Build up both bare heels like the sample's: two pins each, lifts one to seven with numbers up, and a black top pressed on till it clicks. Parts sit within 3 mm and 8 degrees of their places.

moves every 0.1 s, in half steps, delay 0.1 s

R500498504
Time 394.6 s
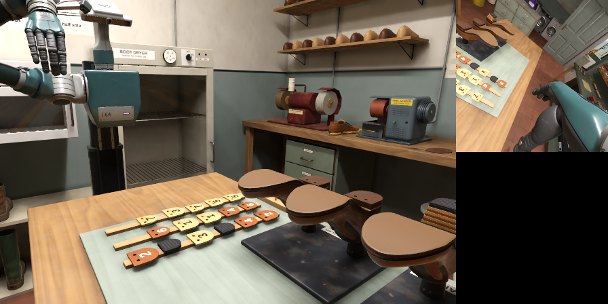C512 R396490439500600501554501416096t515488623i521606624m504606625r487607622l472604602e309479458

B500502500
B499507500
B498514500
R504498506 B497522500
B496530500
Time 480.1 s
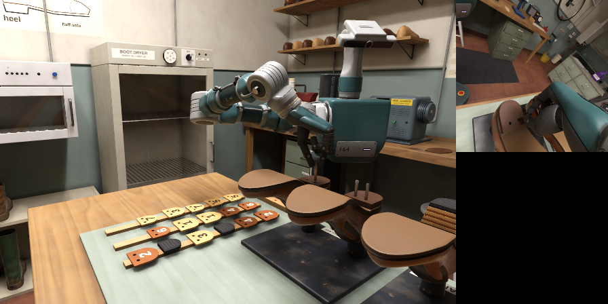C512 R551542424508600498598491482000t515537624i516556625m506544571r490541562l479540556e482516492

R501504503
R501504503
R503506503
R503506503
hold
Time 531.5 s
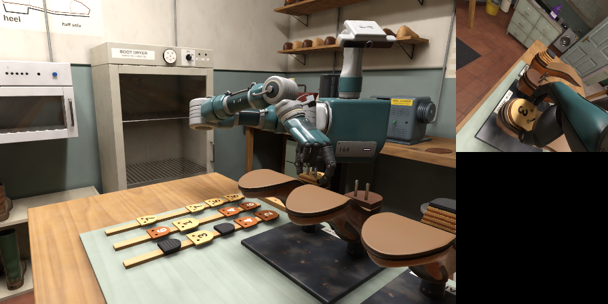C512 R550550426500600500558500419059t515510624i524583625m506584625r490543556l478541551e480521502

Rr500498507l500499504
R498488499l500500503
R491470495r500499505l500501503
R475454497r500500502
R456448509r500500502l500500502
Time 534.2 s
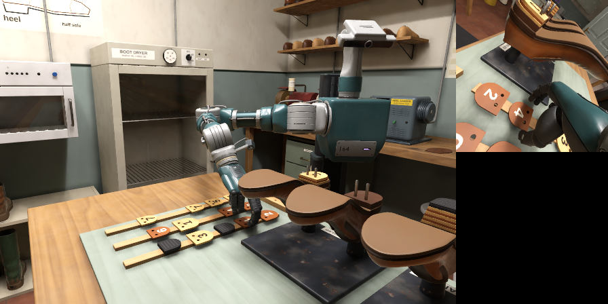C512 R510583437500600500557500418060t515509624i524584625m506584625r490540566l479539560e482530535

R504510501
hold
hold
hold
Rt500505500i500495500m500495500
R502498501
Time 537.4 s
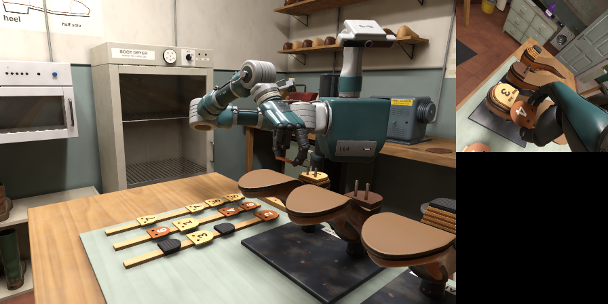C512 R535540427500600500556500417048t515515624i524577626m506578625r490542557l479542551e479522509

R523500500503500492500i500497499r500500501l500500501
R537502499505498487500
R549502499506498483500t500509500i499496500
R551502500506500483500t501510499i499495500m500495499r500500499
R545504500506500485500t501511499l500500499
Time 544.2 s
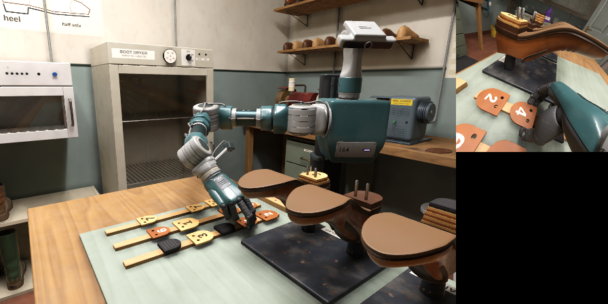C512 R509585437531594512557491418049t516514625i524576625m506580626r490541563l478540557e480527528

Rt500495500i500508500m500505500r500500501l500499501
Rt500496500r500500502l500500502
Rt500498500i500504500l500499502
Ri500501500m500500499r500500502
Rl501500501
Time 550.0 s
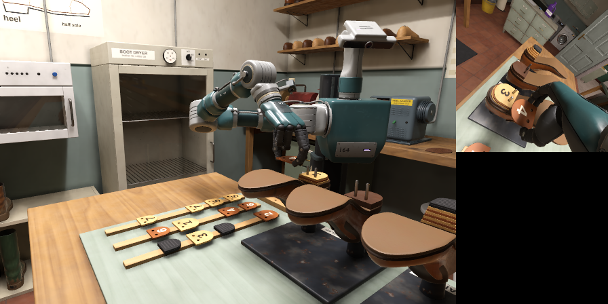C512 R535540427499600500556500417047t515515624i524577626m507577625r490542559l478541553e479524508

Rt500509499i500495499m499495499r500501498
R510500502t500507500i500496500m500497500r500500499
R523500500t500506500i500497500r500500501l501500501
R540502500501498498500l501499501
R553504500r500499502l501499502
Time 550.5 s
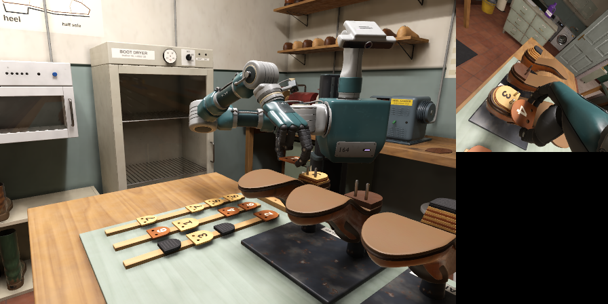C512 R537540427500600500556500417048t515514625i524577626m507577625r490543557l478542552e479524507

R553504500499498497500t500506499
R547504500i500497499m500497499r500499501
R535504502r500500501l500500501
R523504502501500498500t501506500
R513506500t501510499i499496499m499496499
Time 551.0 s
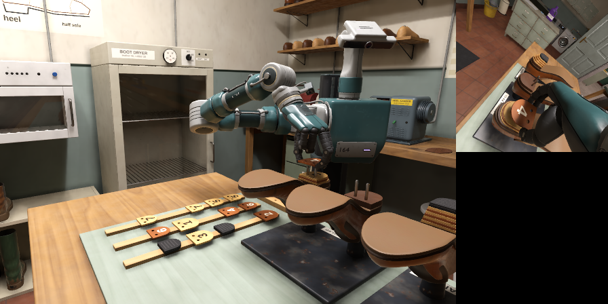C512 R549542426501600500557499418049t515513624i524577625m507577625r490542559l479541554e480523499

R506508502t501512499i499495500m499495499r500501498l500500499
R503510503t501513499l500501498
R501510503i500494500r500501497
R502508501t500511499i500494499l500501498
Rt500509499i500495499
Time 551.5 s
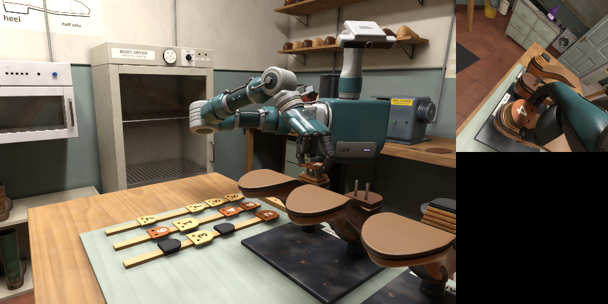C512 R549544426502600500557499418048t516514624i524577626m506577625r490543557l478542552e480524500

Rt500507499i500496499m500496499
Rt500506500i500497500m500497500r500500501l501499501
Rr500499502l501499502
R501504503t500508499m500496499
R501514503t500509499i499496499r499500500
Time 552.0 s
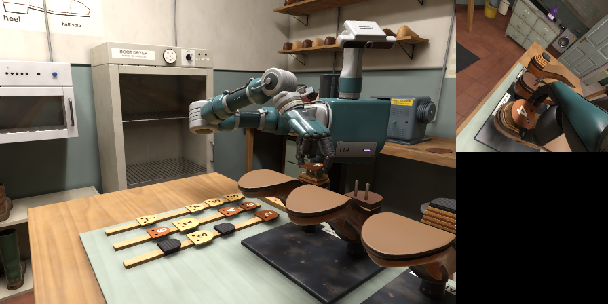C512 R549545426502600500557499418048t515514625i524577626m506577626r490542558l479541553e480524500

R504520501t500508499
R504518501t500507499
R504512501t500508499
Rt500511499i500495500l500500499
Rt501512499m500495499r500501499
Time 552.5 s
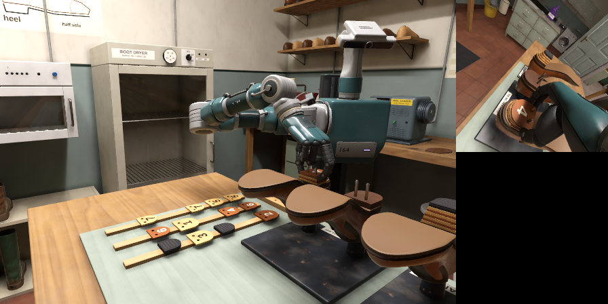C512 R550549426502600500557499418048t515514624i523577625m506577625r490542558l478541553e480525501

R501500503r500501498l500501498
Rt501511499
Rt500505500i500497500m500498500r500500499l501500500
Rt499500500i500499500m499500500r500499501l500499501
Rt500499500i500501500m500501500
Rt500499500i500502500m500502500r500500501
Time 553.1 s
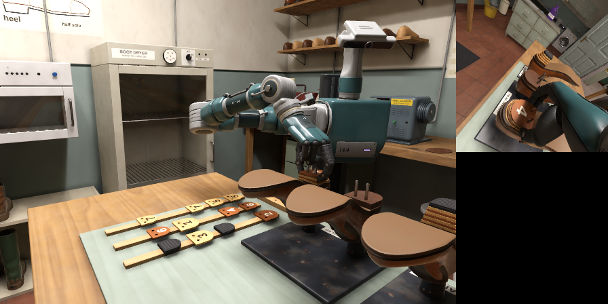C512 R549549426502600500557499418049t515513625i524577626m506577625r490543556l478541552e480525501

Rt500498500i500503500m500502500
Rt500497500i500503500m500503500
Rt500497500i500503500m500503500
Rt500499500i500503500m500503500r500499502l501500502
Rr500498503l500500503
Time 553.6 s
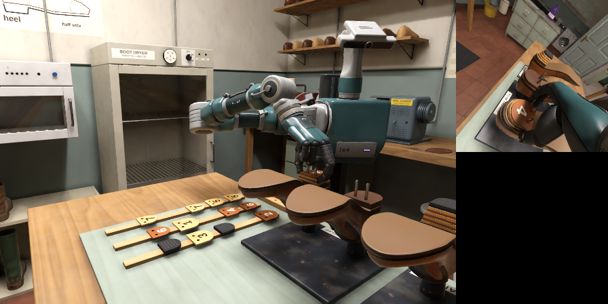C512 R549549426502600500557499418056t515510625i524581626m506581625r490542557l478541552e480525501

Rr500498504l500500503
R500488500m500501500r500498504l500500503
R493470495
R478458501r500500502
R463454518r500500502l500500501
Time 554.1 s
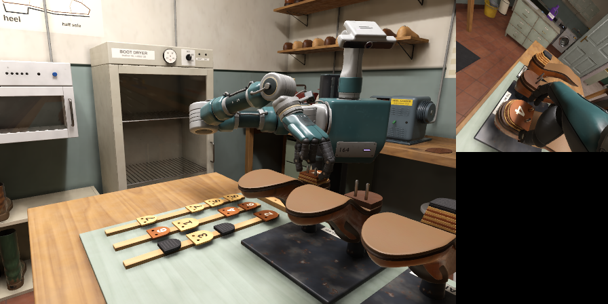C512 R549547426502600500557499418058t515510625i524583626m506583625r490540562l478541556e480524500

R447464544499500502500r500500502
R440486570r500500502l501500501
R437506583l501498502e501510624
R437518585r500501501e510518629
R438526582e523520628
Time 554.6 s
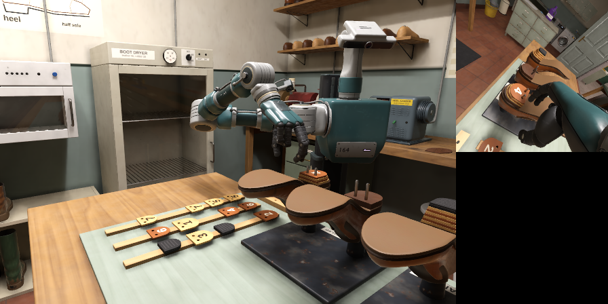C512 R535540438501600500557499418058t515510625i524583626m506583625r490540565l478540558e479524520

R441536578501500503500e535520624
R444546577e542524618
R445554574
R446560570501502503500
R447562568
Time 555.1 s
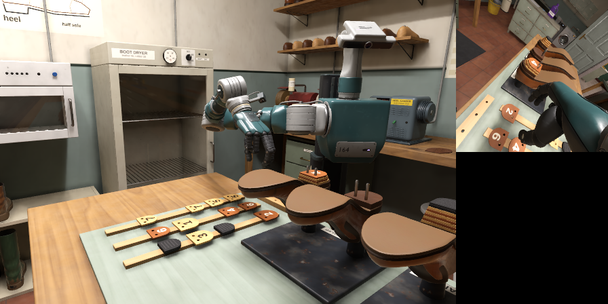C512 R520549457501600500557499418058t515510625i524583626m506583625r490540566l478539559e488530552

R448562566
R446564565e558530568
R453566557e552530555
R467570543e540524536
R480566525501500503500
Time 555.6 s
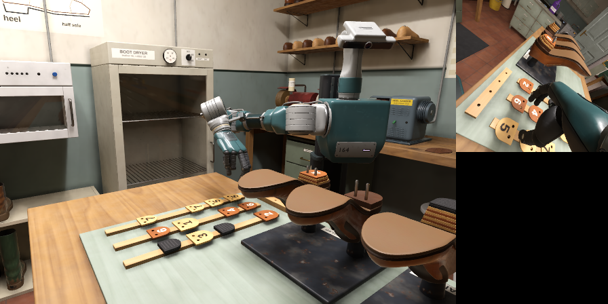C512 R505568477501600499556499417058t515510625i524583626m506583625r490540566l478539559e504537572

R492556510
R497536501
R501516498
hold
hold
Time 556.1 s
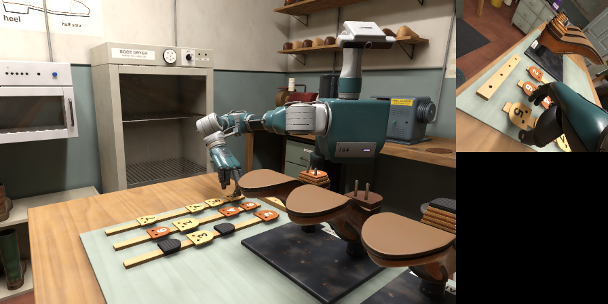C512 R502580481500600500557500418058t515510625i524583626m506583625r490540566l478539559e508539576

hold
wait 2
R501498496
hold
R501500496
hold
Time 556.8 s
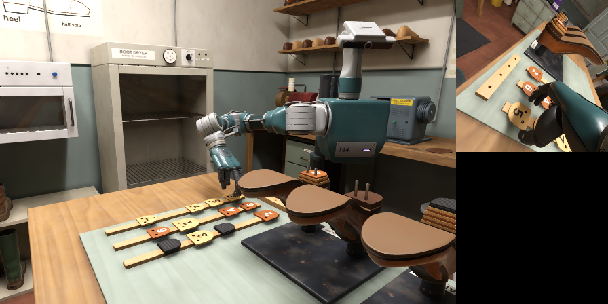C512 R502580480500600500557500418058t515510625i524583626m506583625r490540566l478539559e507539576

hold
R503516497
R503530497
R503530499
R503520499
R503510499
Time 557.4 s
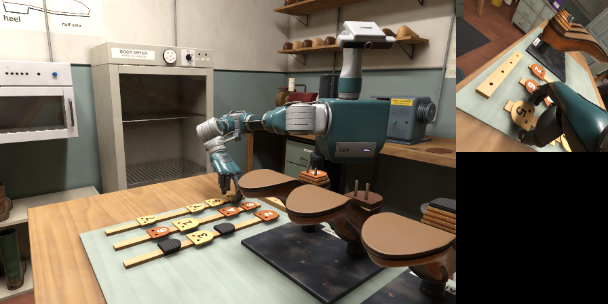C512 R502585480500600500557500418058t515510625i524583626m506583625r490540566l478539559e507540576

hold
hold
hold
Rt500505500i500495500m500495500
hold
Rt500505500i500495500m500495500
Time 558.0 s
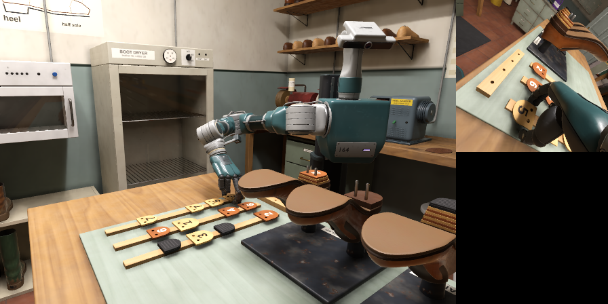C512 R502586480500600500557500418054t515512625i524580626m506581625r490540566l478539559e508540576

Rt500504500i500497500m500497500
Rt500504500
Rt500510499i500495499m500496499r500500497l500501498
Rt501514498i499493499m500494499l501500497
Rr500500497l501501497
Rt501514498i499492499m500492499r500500497l501501498
Rt501513498r500500497l501501498
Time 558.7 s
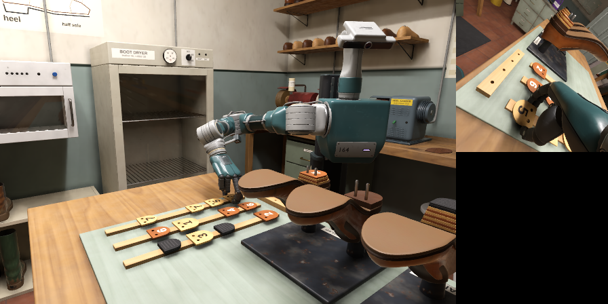C512 R502586480500600500557500418046t515516624i523577625m506577625r490540563l479539557e508540576

R503490499t501511498i500493499m500493498r500500497l500500498e499504497
R503476499t501510499i500494500m500495499r500500497l500500498e499506497
R505456493t500508499i500495499m500496499l500500498
R509440486t500507499i500496499m500497499r500501498l500501498
R520430469t500506499i499497499m500498499
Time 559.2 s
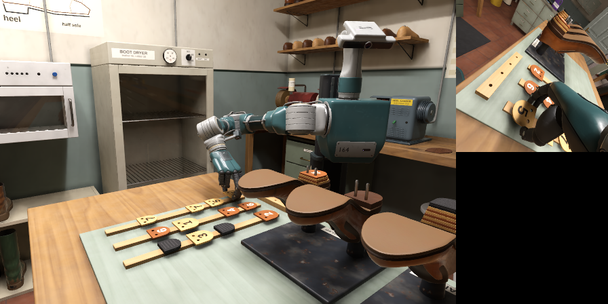C512 R502581480500600500556500417046t515515624i524576626m506576625r490540559l479540553e507540575

R533428450r500502500l500501500
R541428436t501509499i499496500m500496499l500500501
R543428431t501514498i500494499m500494499r499501499l501500500e440482427
R545428429t501515498i500492499m500493499l500500499
R545428429r500501498
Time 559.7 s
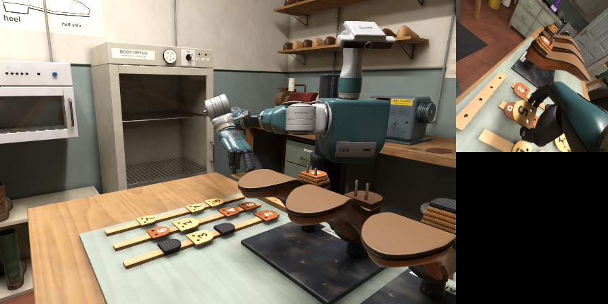C512 R510562467499600500556500417046t515516624i524576625m506577625r490542558l478541553e495534563

R546430427t501513499i499494500m500494499
R549434426t501511499m500495499r500501499
R550442423t501510499i499495499l500501499
R553454419499500497500t501508499i500496499m500497499
R553466419t500506499i500497499r500499501l501500501
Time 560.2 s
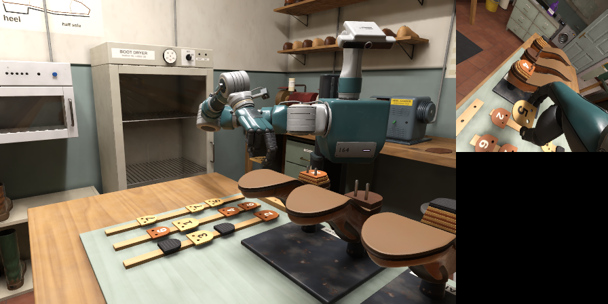C512 R522545447499600500556501417046t515516624i524576626m506576625r490543556l478542551e482527536

R552478423t500505500m500498500r500499502l501499502
R545490436t500507500m500497500
R535496451t501511499i500495500m500496499
R521498472m500495499r500500499l500500499
R510498491t501510499r500501498
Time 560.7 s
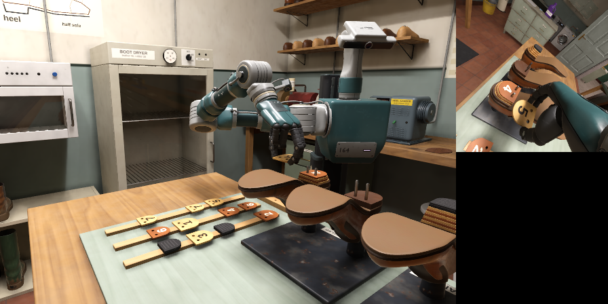C512 R533540428500600500556500417046t515515625i524576625m506577625r490542558l478541553e479524510

Rt500508499i499496499m499496499
Rt500506499i499497499m499497499r499500500
Rt500505499m500498499r500499502l501500501
Ri500497500l501499502
Rt501510499i500496500m500496499
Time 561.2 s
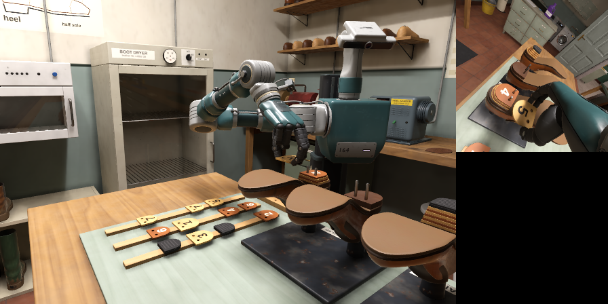C512 R534540427500600500556500417046t515515624i524576625m506577625r490542557l478541552e479524508

R503500503t501514498i500493499m500494499l500501500
R502500505t501515498m500493499r500501498l500501499
Rt501513498i499493499l500501498
Rt500512499m500494499
Rt500510499i499495500m499495499r500500499
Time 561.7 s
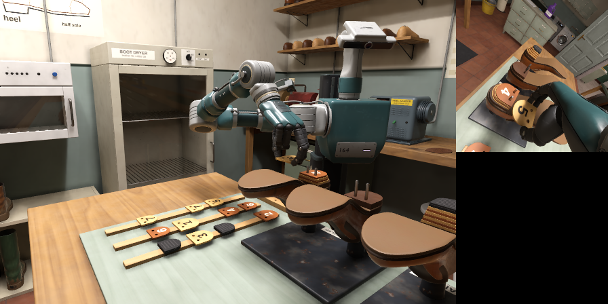C512 R534540427500600500556500417045t515516624i524576625m506576625r490543557l478541552e479524508

R506498502t500509499i500496500m499496499
R517500500t501508499
R532500499t501506499i500497499m500497499r500500501l500500501
R549502499t500505499m500498499
R558504500r500499502l501499502
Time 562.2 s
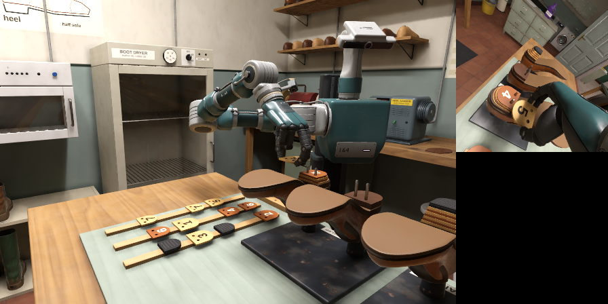C512 R537540427500600500556500417046t516515624i524576626m506576625r490543557l478541551e479524506

R553506500499498502500t500509499i499496500m500496499
R542506501t501514499i499494500m500494499e502494484
R529506502t501516498i499493499m500493499r499501499l500501499
R516504502r499501498
R508508501t501512498m500494499l500501498
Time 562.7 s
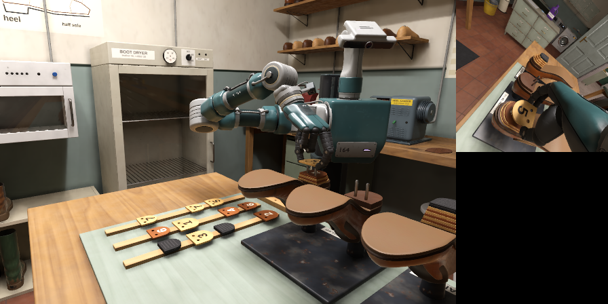C512 R549542426499600499557500418045t515516624i524576626m506577625r490542559l479541553e480522499

R504510501t500510499i500495500m500495499r500501498
R501510503t500508499m500496499
R501508503i500496499
Rt500507499i500496499m500497499r500499501l500500501
R504502501t500506499i500497499r500499502l500499502
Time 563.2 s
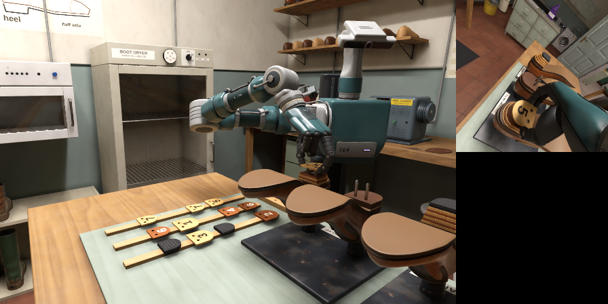C512 R549544426499600500557500418046t515515624i524576626m506576625r490543556l478542551e480523499

Rt500507499r500499502
Rt501511499i499495500m500495499
Rt501514498i499493499m500494498r500500499l501500499
R501506503t501515498r500501498l501501499
R501512503498502499500t501513498m500494499l500501498
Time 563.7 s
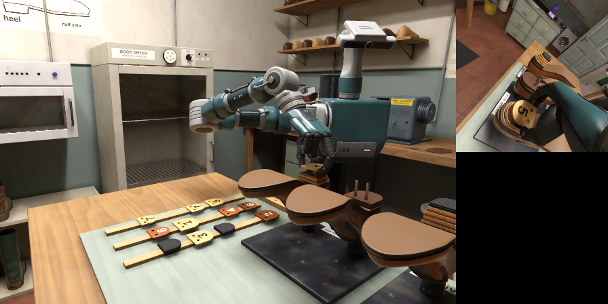C512 R550545426499600500557500418046t515516624i524576625m506576625r490542558l478541553e480523499

R501514503i500494499
R503512503500502500500t501512499
hold
R504502501t500510499i499495500m500495499
Ri499496500
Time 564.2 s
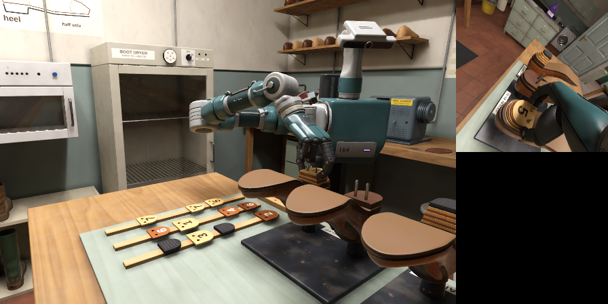C512 R550548426500600499556499417046t515516624i524576625m506576625r490543556l478542551e480523500

Rt501509499m500496499
Rt500506500i500497500m500497500
Rt500502500i500499500m500499500
Rt500499500i500501500m500501500
Rt500499500m500501500
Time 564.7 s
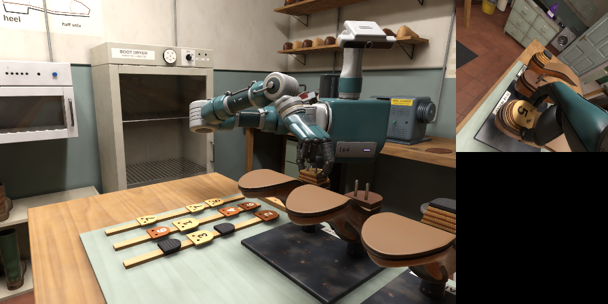C512 R550548426500600499556499417047t515515625i524576626m506577625r490543556l478542551e480523500

Rt500498500i500502500m500502500
Rt500498500i500503500m500503500
Rt500496500i500504500m500504500
Rt500498500i500504500r500499502l500499501
Rl501498504
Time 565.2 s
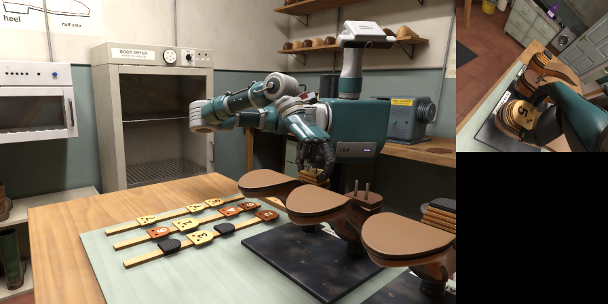C512 R550548426500600499556499417053t515512625i524580626m506580625r490543556l478542551e480523500

Rm500501500r500498506l501497504
R502496501t500501500r500499504l501499505
R494478498
R481460493r500500502l500500503
R455458496r500500502
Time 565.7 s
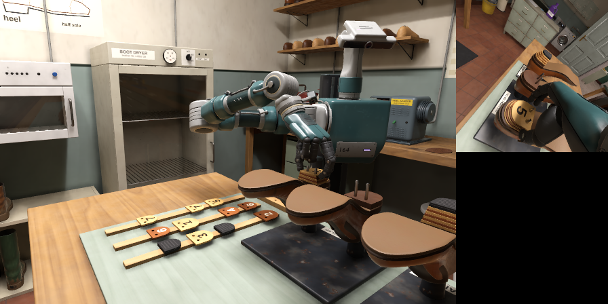C512 R549546426500600499556499417056t515511625i524582626m506582625r490541562l479539557e480523500

R425468500r500500502l500500502
R401482508r500500502
R391494513r500500502
R389502512
R389506512r500499501
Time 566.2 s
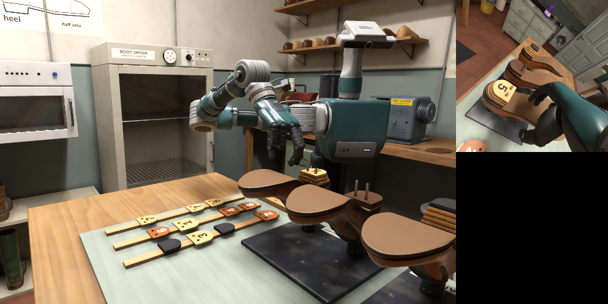C512 R528539426500600499556499417056t515511625i524582626m506582625r490541565l478539559e479524511

R390512510
R391520507
R393530501e499506519
R394540497
R398548492
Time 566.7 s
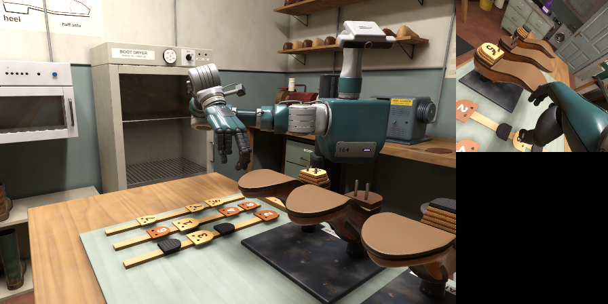C512 R498544428501600499556499417056t515511625i524582626m506582625r490540566l478539559e479525522

R404554490501498503500
R406556489
R407558487
R407560487
R411562488
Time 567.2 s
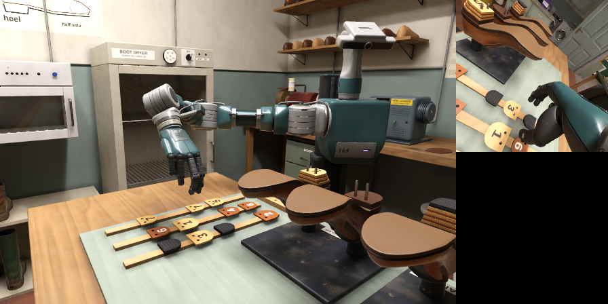C512 R472559425500600500557500418056t515511625i524582626m506582625r490540566l478539559e479525519

R426566492
R446568495
R471562498
R491550501
R502528501
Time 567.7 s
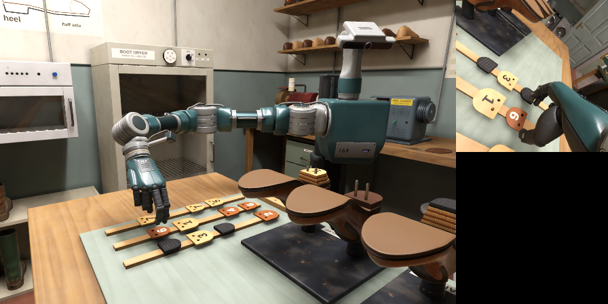C512 R454576423500600500557500418056t515511625i524582626m506582625r490540566l478539559e479527511

hold
hold
hold
hold
R501514503
R501530503
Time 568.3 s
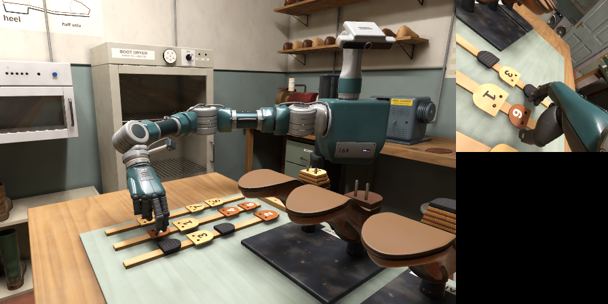C512 R454580423500600500557500418056t515511625i524582626m506582625r490540566l478539559e479527510

R502532501
R502522501
hold
R503500503
hold
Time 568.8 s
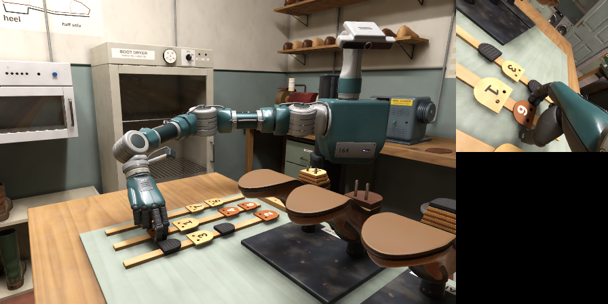C512 R453586423500600500557500418056t515511625i524582626m506582625r490540566l478539559e479528510

hold
Rt500502500i500498500m500497500
Rt500505500i500495500m500495500
Rm500495500
Rt500504500i500495500m500496500
Rt500501500i500499500m500499500
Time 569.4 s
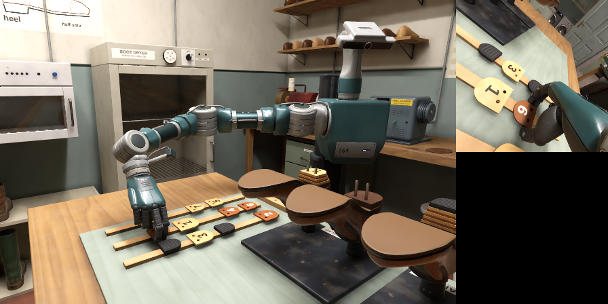C512 R453586423500600500557500418048t515515625i524578626m506578625r490540566l478539559e479528510

Rt500507499i500497499m500497499r500500499l501500499
Rt501512498i499495499m500495499r500500497l501500497
Rt501514498i499493499m500493499
Rr500500497
Rt501514498i499491499m500492498r500500497l501501498
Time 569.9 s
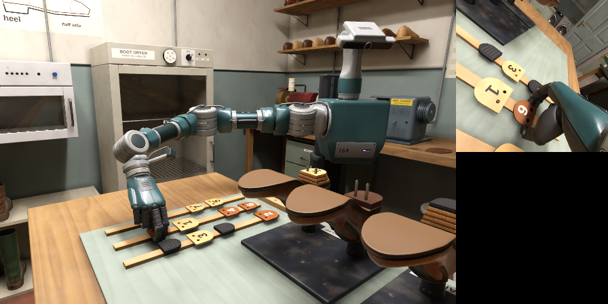C512 R454586423500600500557500418044t515518624i524576625m506576625r490540563l479539557e479528510

R504496501t500513498i500492499l501501498
R504482501t500511498i500494499m500494498r500500497l500501498
R505462504t500510499i500495500m499495499r500500497l500500498
R515442506t500508499i499496499m499496499l500500498
R531430507r500501498l500501498
